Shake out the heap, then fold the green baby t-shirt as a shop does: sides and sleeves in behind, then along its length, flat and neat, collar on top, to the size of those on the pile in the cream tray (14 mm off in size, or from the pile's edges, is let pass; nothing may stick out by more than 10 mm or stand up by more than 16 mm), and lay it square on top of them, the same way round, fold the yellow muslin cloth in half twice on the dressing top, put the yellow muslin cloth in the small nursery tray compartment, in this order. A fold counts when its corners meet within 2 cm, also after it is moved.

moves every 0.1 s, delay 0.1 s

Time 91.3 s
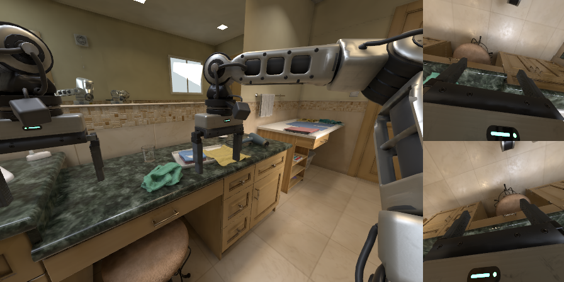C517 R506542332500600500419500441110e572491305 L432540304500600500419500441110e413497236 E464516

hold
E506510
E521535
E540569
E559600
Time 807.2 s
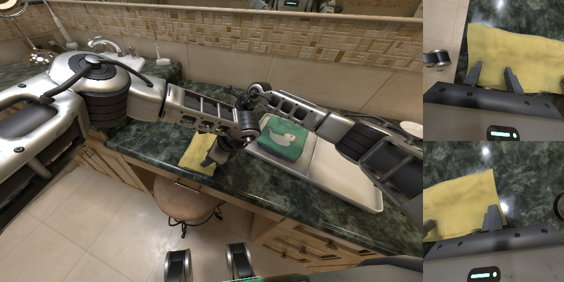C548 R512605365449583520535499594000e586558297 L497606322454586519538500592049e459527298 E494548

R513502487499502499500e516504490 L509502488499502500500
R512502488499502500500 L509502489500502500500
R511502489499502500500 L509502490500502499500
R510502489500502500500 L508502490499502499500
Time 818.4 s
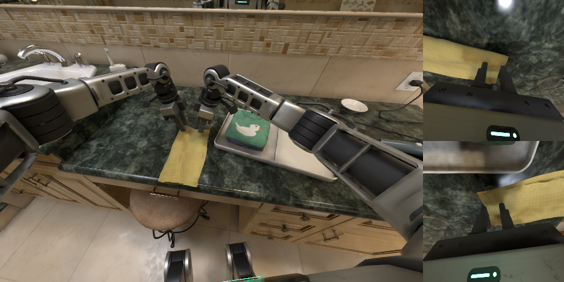C548 R490601355474597503486500401026e558556305 L474601357526597497513500599027e426537296 E494548

R500509500 L500510500
R499508500 L500508500
R499507500 L500506500500500500497
R500505500 L500505500500500500509
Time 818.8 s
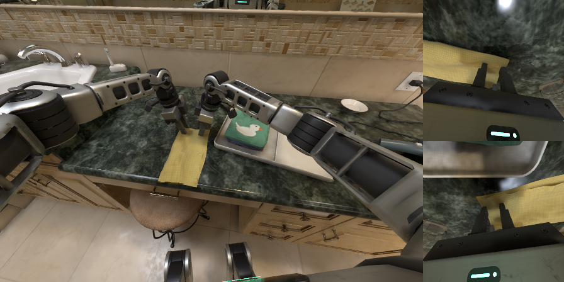C548 R490605355474597503486500401026e557557305 L474605357526597497513500599024e427539296 E494548

R500503500 L500503500
hold
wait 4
R500501500 L500501500
R500502500 L500502500
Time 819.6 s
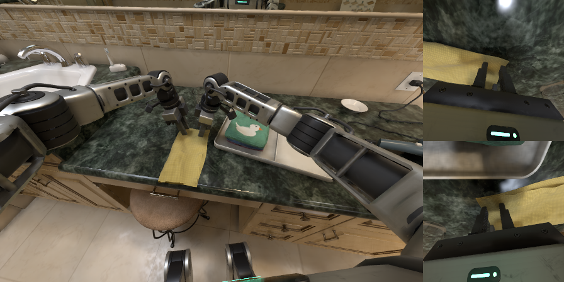C548 R490606355474597503486500401026e557558305 L474606357526597497513500599026e427540296 E494548

L500502500
R500503500 L500502500
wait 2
R500503499500500500497 L500502499500500500497
R500503499500500500493 L500502499500500500493
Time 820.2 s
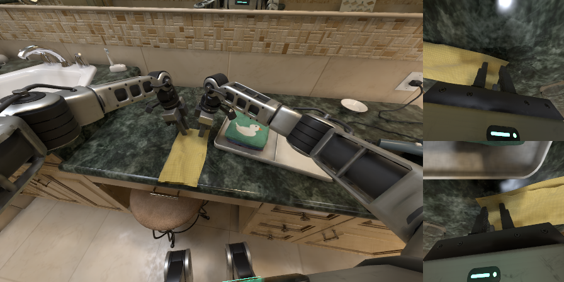C548 R490606355474596504486500401026e557558305 L474606358526597497513500599026e427540296 E494548

R500503498 L500502498
R500503498500500499497 L500502498499500500497
R500503497 L499502497
R500503497499500500496 L499502497500500500497
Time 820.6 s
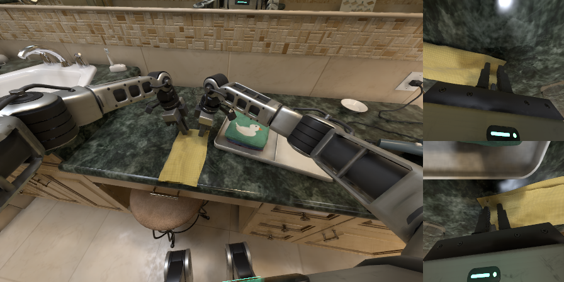C548 R490606355474597504486501401017e558558305 L474606357526597497513500599016e426540296 E494548

R500503497 L499502497
R500503497500500500497 L500502497499500500496
L499502497
R501503498500500499497 L499502498500500501497
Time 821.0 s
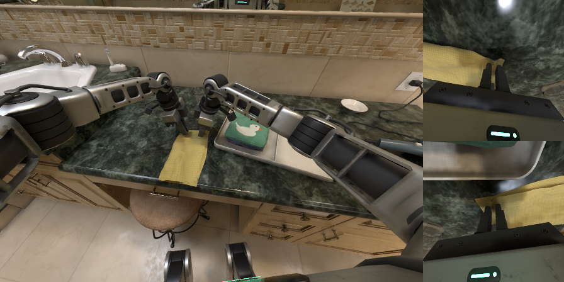C548 R490606354474596504486500401010e558559304 L474606356526596497513500599010e425540296 E494548

R500503497 L499502498
R500503498499500500503 L499502498500500500504
R501503499
hold
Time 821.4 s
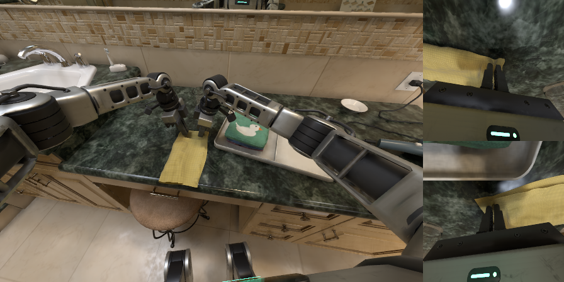C548 R489606353474596504487500401006e559559304 L474606355526596497513499599006e424539295 E494548

hold
R501503500500500499497 L499502500499500501497
R501503499
R501503499500500499505
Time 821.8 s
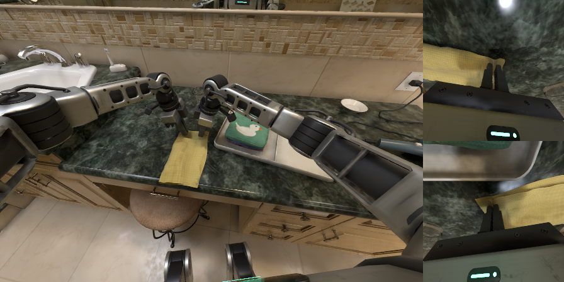C548 R490606353474597504487500401002e559559304 L474606355526597497514500599001e424539296 E494548

L499502499500500500505
hold
hold
hold
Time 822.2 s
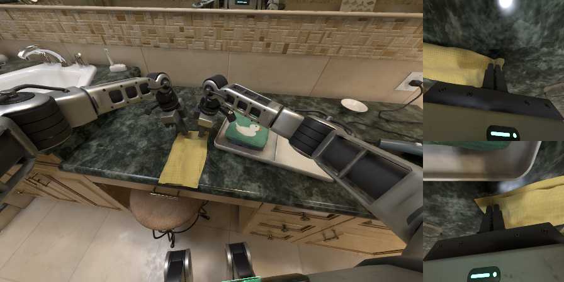C548 R490606353474597504487501401004e559559304 L474606355526596497514500599003e424539296 E494548

R501503500499500500495 L499502500500500500495
hold
hold
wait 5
R501502500500501500510 L500502501500500501510
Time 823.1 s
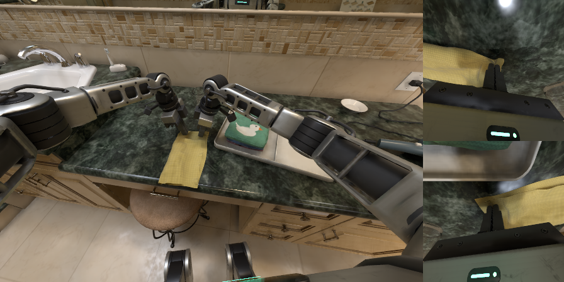C548 R490606353474596503487500401002e559559304 L474606355526596497514499599001e424539295 E494548

R501502501500501500508 L500502501500500501509
R501502502 L500502502
R501502503 L500502502500500500504
R501502503500500499505 L500502503
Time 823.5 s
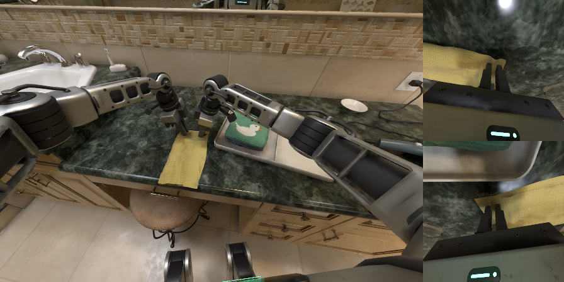C548 R490606353474596504486500401009e559559304 L474606355526597497514499599014e425539296 E494548

R500502503500500499508 L500502503499500500504
R500502503 L500502503
R500502503500500500504 L500502502500500500503
R501502503 L500502502
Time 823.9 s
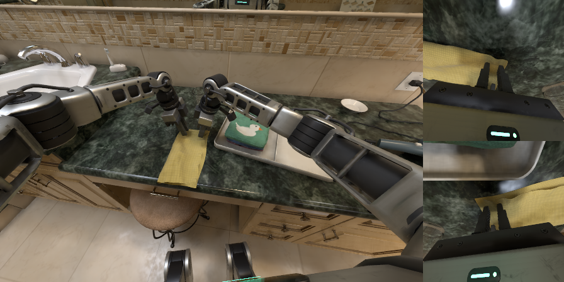C548 R490606354474597504486500401021e558558304 L474606356526597497514500599021e426540296 E494548

R501502503500500500504 L500502502500500500503
L501502502
R500502502 L501502502500500500503
R500502502 L500502502
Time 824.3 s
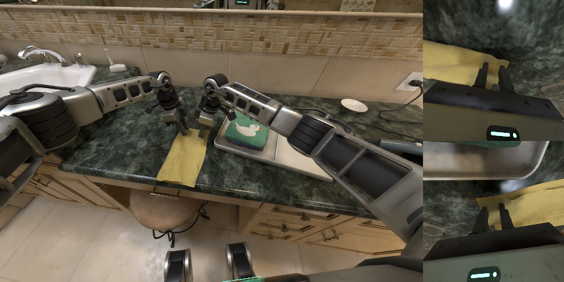C548 R490606355474597504486500401025e558558305 L474606357526597497514500599026e427540296 E494548

R500502502500500500505 L500501502
R500502502
R501501502 L500500501
L500500501
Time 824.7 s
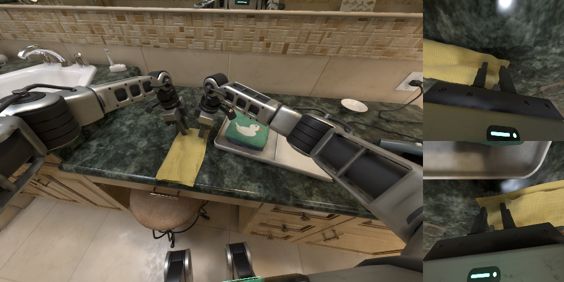C548 R490606355474597504486500401029e557558305 L474606358526597497514500599026e428540296 E494548

L500500501500500500503
hold
hold
L500501500500500500497
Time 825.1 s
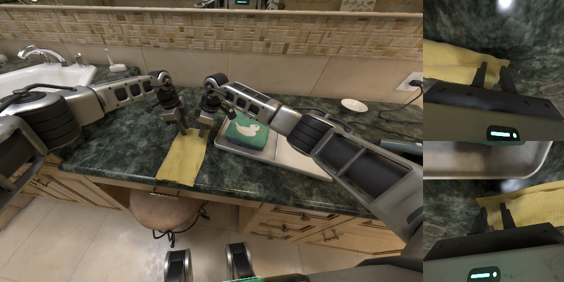C548 R490606355474597504486500401030e557558305 L474606358526597497514500599029e428540296 E494548

hold
hold
R500499500 L500498500
R500496500 L500496500
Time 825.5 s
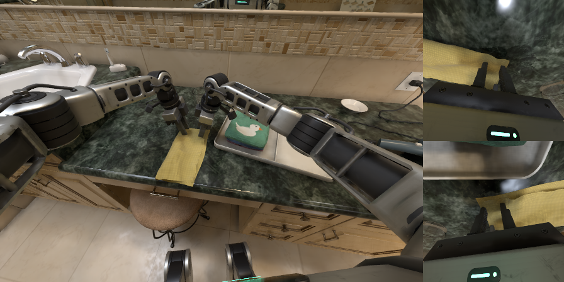C548 R490606355474597504486500401030e557558305 L474606358526597497514500599026e428540296 E494548

R499493500 L500493500
R499492500 L500492500500500500503
R500491499 L499491500
R502490498 L498490498
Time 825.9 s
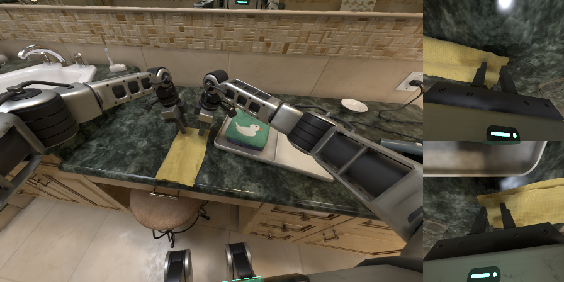C548 R490603355474597504486500401030e558556305 L474602358526597497514500599029e427538296 E494548

R502490497 L498490497
R501492497 L498492497
R501495498
L499498500
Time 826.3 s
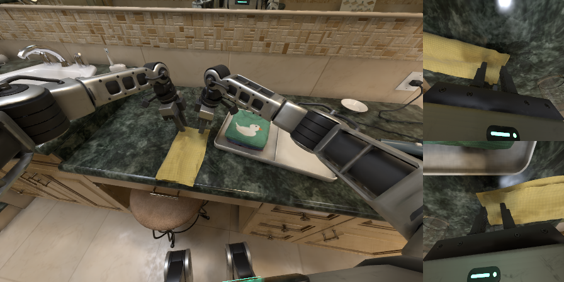C548 R491599354474597504486500401030e559555305 L473599357526597497514499599029e424536296 E494548

L500500500
L500500500
R500501499500500500493 L500501500500500500493
R500501497 L500502500
R501502494500500500483 L500503500500500500490
